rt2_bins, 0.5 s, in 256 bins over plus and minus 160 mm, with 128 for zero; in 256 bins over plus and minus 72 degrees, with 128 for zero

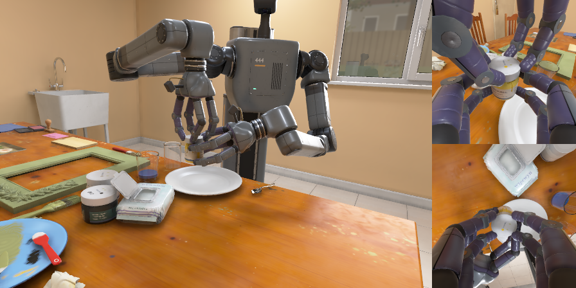R 482 -360 963, 0 0 -100, -87 -50 0, 27, tips 23 -23 175, 22 24 175, -22 24 175, -22 -24 175. L 482 -356 915, -7 -94 -34, -100 7 0, 43, tips 23 31 175, 22 -31 175, -22 -31 175, -22 33 176. Camera 1257 -475 1147, -94 22 -26, 22 98 4

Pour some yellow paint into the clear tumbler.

0 128 129 128 128 128 222 234 128 128 128 129 128 128 129 128 128 129 128 128 128 128 128 128 128 128 208 128 128 128 128 128 128 128 128 128 128 128 128
